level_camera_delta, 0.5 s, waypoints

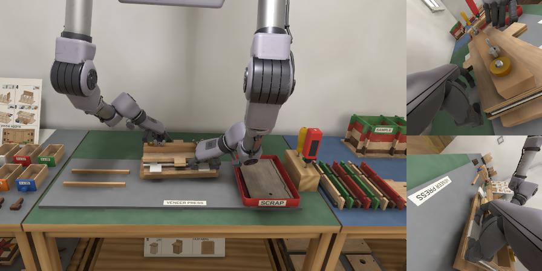R 30 557 878, -5 91 42, -100 -7 2, 20, tips 16 23 109, 23 71 110, 5 45 63, -12 43 55, -28 41 50. L -159 558 1016, 1 100 9, -96 4 -26, 20, tips 15 -23 108, 23 -71 110, 5 -45 63, -12 -43 56, -28 -40 51. Base. Camera 1467, 2 44 90, 100 -5 0

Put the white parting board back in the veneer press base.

R500502500500500500505t500495501i500505500m500500500r500500500l500500500 L500503500500500500506t500505500i500496500m500500500r500500500l500500500 B500500500
